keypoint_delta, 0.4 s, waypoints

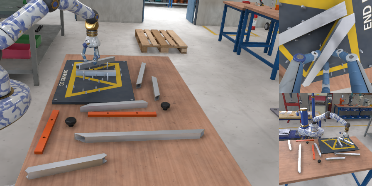R -236 540 1569, 0 100 2, -69 -1 72, 31, tips 0 -22 147, 21 13 147, -20 14 147. Base. Camera 604, 2 42 91, 100 -6 0

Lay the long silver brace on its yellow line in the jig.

R500509497491500512512500491t500522489i484484490m516485490 B500500500
